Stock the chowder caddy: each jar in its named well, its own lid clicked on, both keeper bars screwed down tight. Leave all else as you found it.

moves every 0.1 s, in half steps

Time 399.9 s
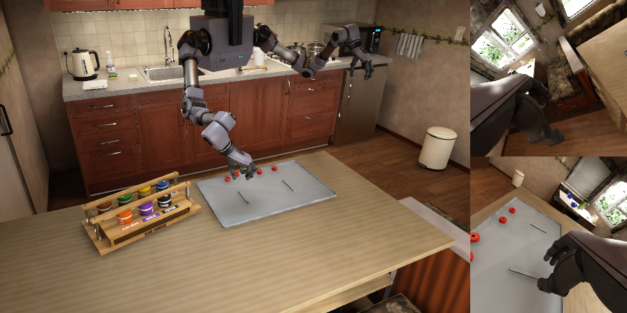C529 R509680537500600499597500523035t515522625i523572626m505571625r489540566l473538559e457636603 L657617677501600500436500577066t515494625i524412625m505413626r489460566l473462559e605624742

R578516588502460501500
R575516589502460501500
R571516593500460500500
R569514597501460498500
R564516599503462499500
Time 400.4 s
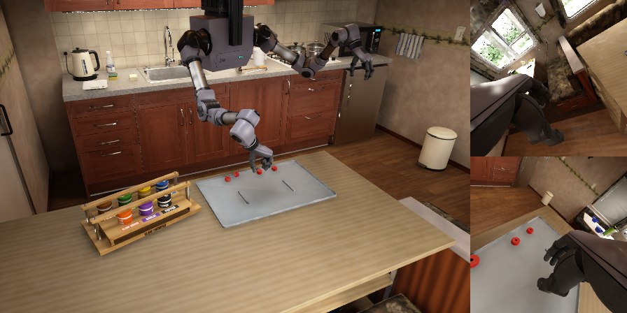C529 R527683557500600499585500553035t515522625i523572626m505571625r489540566l473538559e472642613 L657617677501600500436500577066t515494625i524412625m505413626r489460566l473462559e605624742

R560516602502462501500
R554518601500462500500
R551520602500464500500
R547526602500472500500
R541530597502482501500
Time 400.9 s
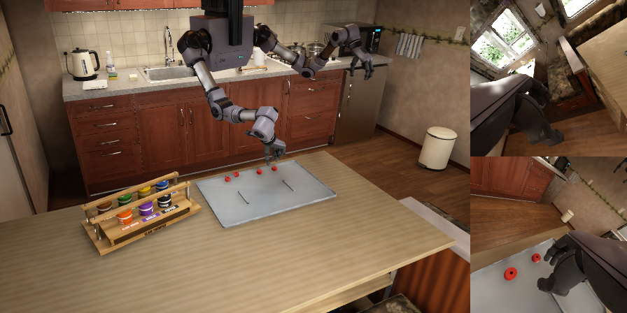C529 R543689585501600499561500579035t515522625i523572626m505571625r489540566l473538559e486646630 L657617677501600500436500577066t515494625i524412625m505413626r489460566l473462559e605624742

R527536570
R515536538500498500500
R505530513
R503522504
R500512500
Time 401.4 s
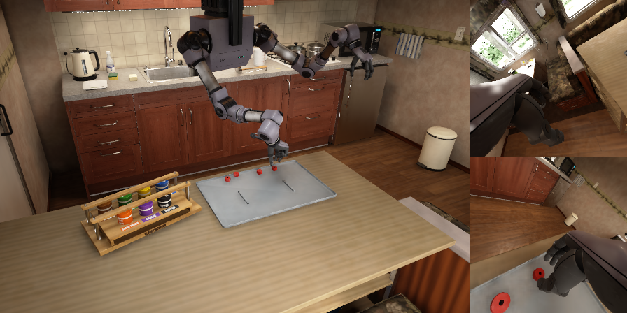C529 R547697596500600500558500581035t515522625i523572626m505571625r489540566l473538559e489648638 L657617677501600500436500577066t515494625i524412625m505413626r489460566l473462559e605624742

R499506497
hold
R500502500
hold
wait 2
R501504498
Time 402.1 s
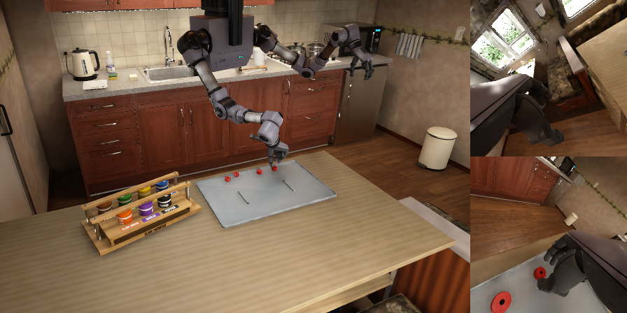C529 R547698595500600500558500581035t515522625i523572626m505571625r489540566l473538559e489648638 L657617677501600500436500577066t515494625i524412625m505413626r489460566l473462559e605624742

R503508499
R501516498
R500520500
R500524500
R500522500t500502500i500496500m500498500
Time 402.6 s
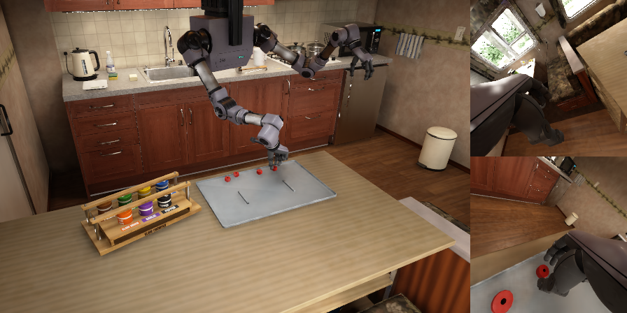C529 R547702595500600500558500581035t515522625i523572626m505571625r489540566l473538559e489647637 L657617677501600500436500577066t515494625i524412625m505413626r489460566l473462559e605624742

R501516498t500506500i499493500m500495500
R500510500m500495500
R500506500t500505500i499493499m500495500
Rt500505500i499493499m500495500
Rt500500499i500495500m500495500
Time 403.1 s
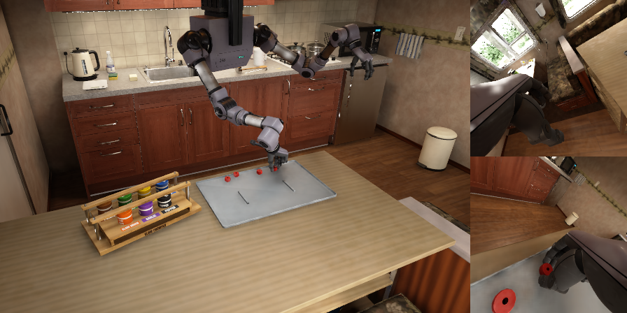C529 R547705595500600500558500581023t515527625i522564626m505566625r489540566l473538559e489647637 L657617677501600500436500577066t515494625i524412625m505413626r489460566l473462559e605624742

Ri500499500m500495500
Rt500503499i500498499m500499499
Rt501516497i499493498m500496498r500500498l500500499
Rt502526493i499488496m500492496r500500497l500500497
Rm500490496
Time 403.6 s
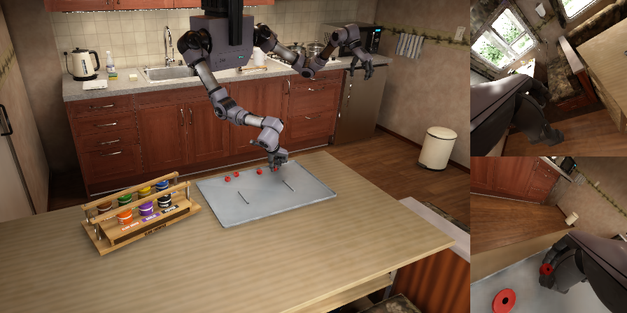C529 R547705595500600500558500581019t515529624i522563626m505563625r489540565l473538559e489647637 L657617677500600500436500577066t515494625i524412625m505413626r489460566l473462559e605624742

Ri499487496r500500497
Rm500489496r500500497l500500498
Rl500500498
Rm500489495r500500497l500500498
Rl500501498
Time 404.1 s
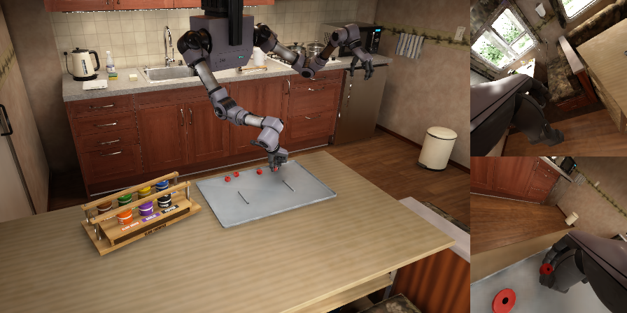C529 R547705595500600500558500581018t514530624i522562626m505563625r489540560l473538555e489647637 L657617677501600500436500577066t515494625i524412625m505413626r489460566l473462559e605624742

R500496500
R500484496t503522492r500501497l500501498
R499468488
R497448468
R494434446500502500500r500501499l500501498
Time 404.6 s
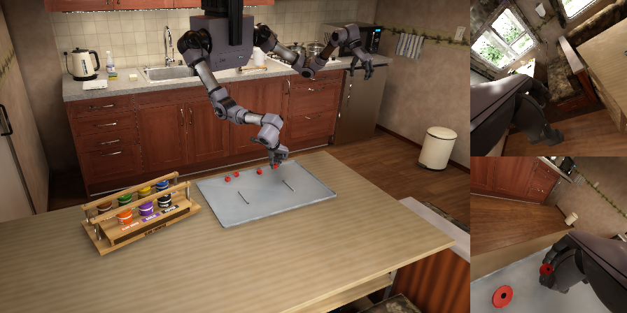C529 R547699593500600500559500581018t514529624i522562626m505563625r488541557l473539552e489646635 L657617677500600500436500577066t515494625i524412625m505413626r489460566l473462559e605624742

R488432426500506500500
R482440416500510500500
R478446410500510500500
R473450408502510501500
R467454407500510500500
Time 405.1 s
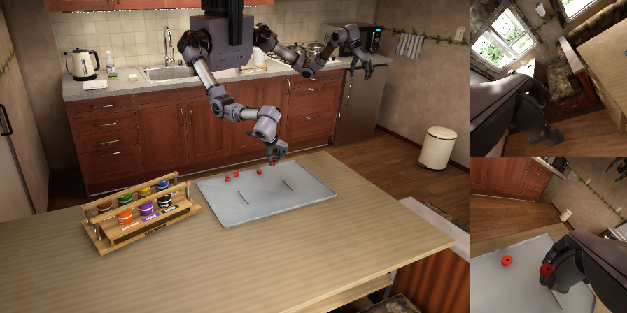C529 R542683571500600500564500577018t515530624i522562626m505563625r488542556l472540551e487637618 L657617677501600500436500577066t515494625i524412625m505413626r489460566l473462559e605624742

R459458408500512500500
R455460412500512500500
R452460413500510500500
R448462418498508499500
R450466428498506499500
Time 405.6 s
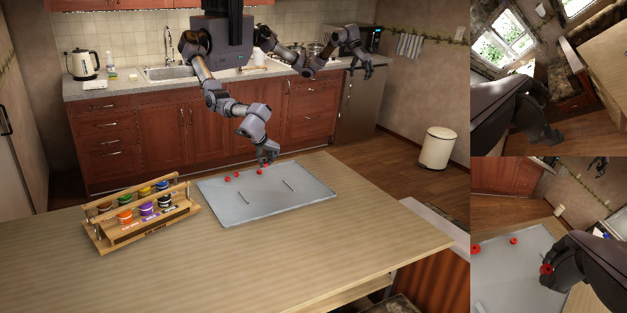C529 R530673549500600500571500570018t515530624i522562626m505563625r488542556l472540551e481624601 L657617677501600500436500577066t515494625i524412625m505413626r489460566l473462559e605624742

R458474445
R470480461500502500500
R485492484
R495498496
hold
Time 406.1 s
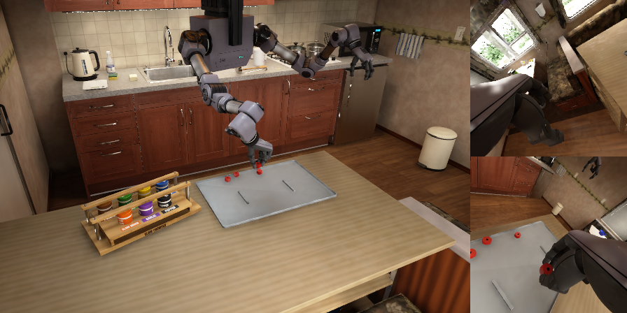C529 R523668540501600500572500569018t515529624i522562626m505562625r488542556l472540551e479616595 L657617677500600500436500577066t515494625i524412625m505413626r489460566l473462559e605624742

hold
hold
Rt504522493i499487495r500501500 B501495498
R500500500 B503487495
B505476491
B508466488
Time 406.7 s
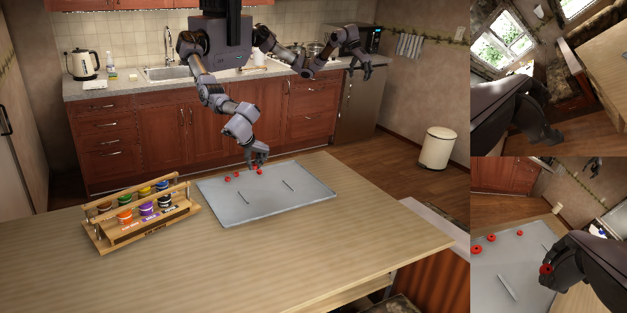C529 R518669536501600500573500568018t516529624i522562625m505562625r488543556l472540551e474616591 L654617671501600500437500578066t515494625i524412625m505413626r489460566l473462559e602624737

B510457485
B511450482
B512443479
B513438477
B514432475
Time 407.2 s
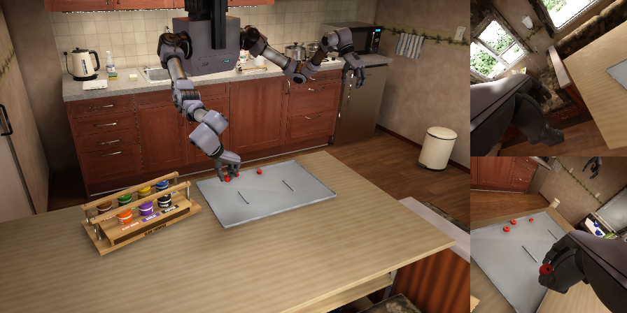C529 R489669513501600500578500563018t516529624i522562625m505562625r488543556l472540551e449616571 L634617638501600500442500582066t515494625i524412625m505413626r489460566l473462559e587624707

B515431475
B515428474
B515429474
B514431475
B514437477
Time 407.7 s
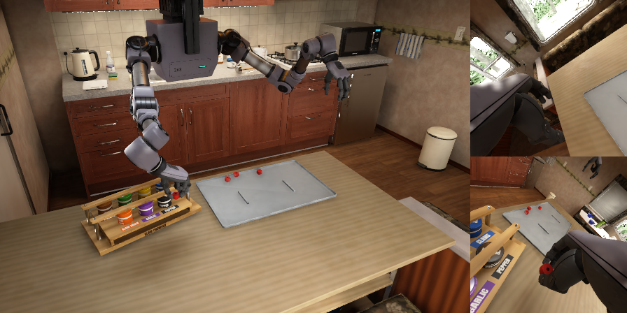C529 R447668485500600499583500556018t516529624i522562625m505562625r488543556l472540551e413616546 L603617596500600500450500587066t515494625i524412625m505413626r489460566l473462559e563624670

Rt501523493m500491497 B513440478
B512447480
B510454483
B508462486
B506471489
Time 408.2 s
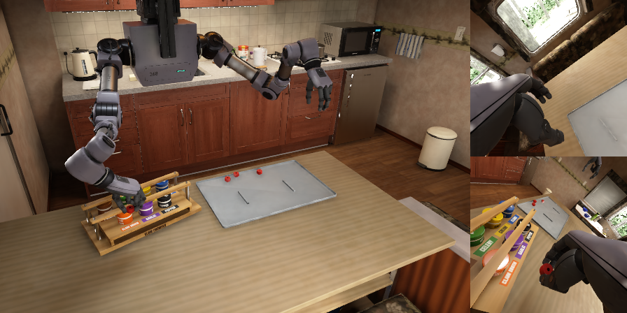C529 R415668467501600499587500550018t514529624i522562625m505563626r488543556l472540551e385616530 L578617568501600500456500590066t515494625i524412625m505413626r489460566l473462559e543624643

Rt504522493m500489496 B504481493
B502491497
hold
hold
hold
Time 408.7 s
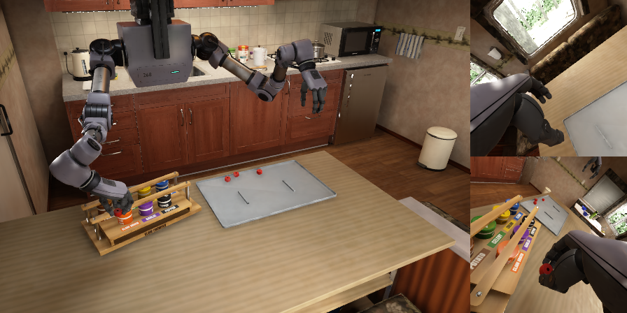C529 R409669464501600500587500549018t515529625i522562625m505562626r488543556l472540551e380616528 L573617563501600500457500590066t515494625i524412625m505413626r489460566l473462559e538624639

hold
R478498494
R454498489500502500500
R423498495500508500500
R407500509500510500500
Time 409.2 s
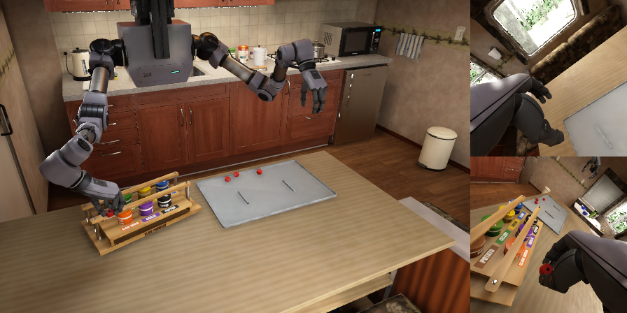C529 R400668462501600499588500547018t515529625i522562625m505562626r488543556l472540551e374617527 L573617562501600500457500590066t515494625i524412625m505413626r489460566l473462559e539624639

R408504532500510500500t502524492m500489495
R424506544500510500500
R454514540t503527490i499485495m500488494
R477520525t503530488i499484494m500487493
R494520508t503528490i499485495m500487494
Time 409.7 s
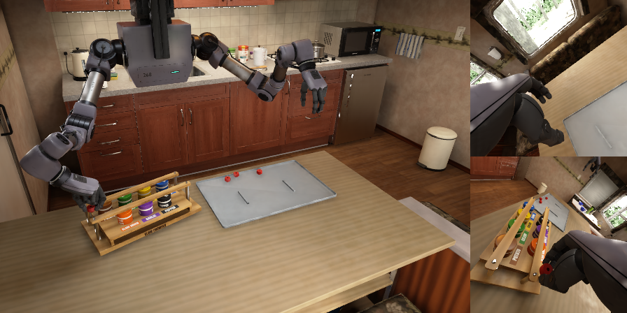C529 R384671471500600499591500541018t515529624i522561625m505562625r488543556l472540551e356631537 L573617563500600500457500590066t515494625i524412625m505413626r489460566l473462559e539624639

R498518504t502522493i499488496m500490496r500500499
R501512498
R501508498
hold
hold
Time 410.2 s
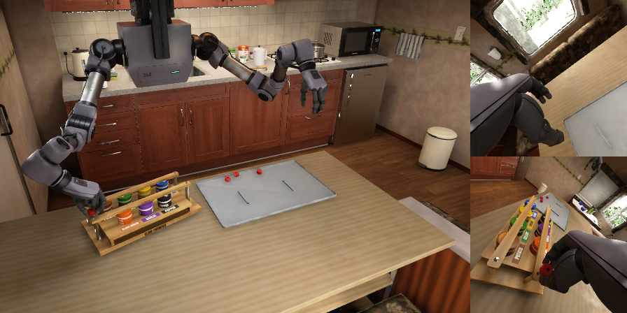C529 R384674471500600499591500541018t514529625i522562626m505562625r488543555l472540551e357632537 L573617562501600500457500590066t515494625i524412625m505413626r489460566l473462559e538624639

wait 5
R501500503
R502502505
hold
R501504503
R501508503
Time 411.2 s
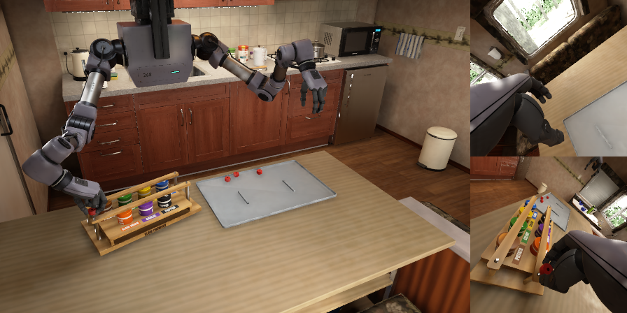C529 R384674472500600499591500541018t514529625i522562626m505562625r488543555l472540551e356633538 L573617562501600500457500590066t515494625i524412625m505413626r489460566l473462559e538624639

R501512503
R499514502
R498514499
R498510499
R498506499
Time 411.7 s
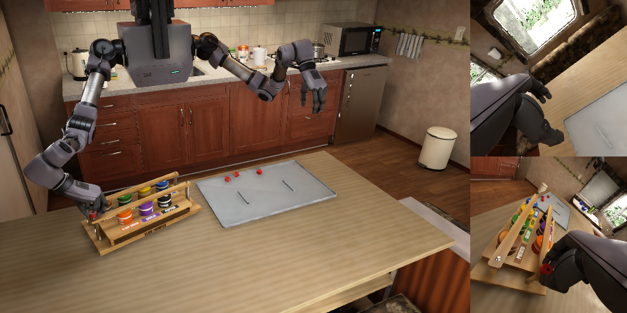C529 R384677472500600499591500541018t514529625i522562626m505562625r488543555l472540551e357633538 L573617562501600500457500590066t515494625i524412625m505413626r489460566l473462559e538624639

hold
R499506502t504522492m500490495
R500506500
hold
Rt504525491i499487495m500488495
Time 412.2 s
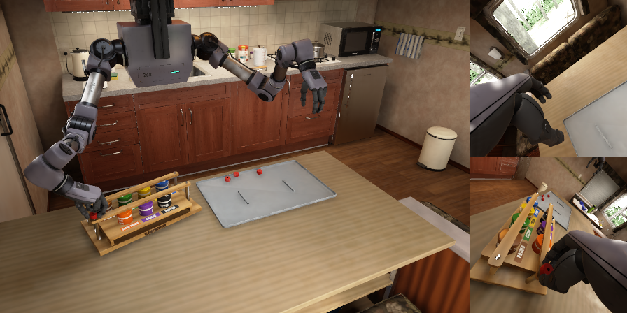C529 R384678472500600499591500541018t515529624i522561625m505562625r488543555l472540551e357633538 L573617562501600500457500590066t515494625i524412625m505413626r489460566l473462559e538624639

Rt503527491i499486495m500487495
Rt504529489i499484494m500486494
Rt504531488m500485493
R499502502500504500500t504529489i499485494m500486493
R499502502500526500500t504526491i499487495m500488494
R499502502500552500500t504523492i499488496m500489495
R499502502500580500500t504522492i499489496
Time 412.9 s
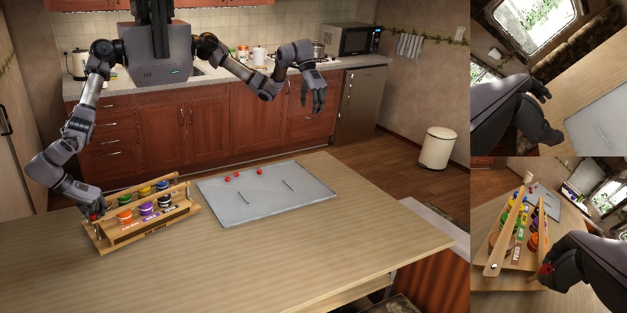C529 R384678472500600499597500524018t514529624i522561625m505563625r488543555l472540551e352637542 L573617562501600500457500590066t515494625i524412625m505413626r489460566l473462559e538624639

R497502501500600500500t504521493m500490495
R499502502500610500500t503520494m500490496
R499502502500610500500
R499502502498608499500t503521493i499487496m500488495
R499502502498610499500
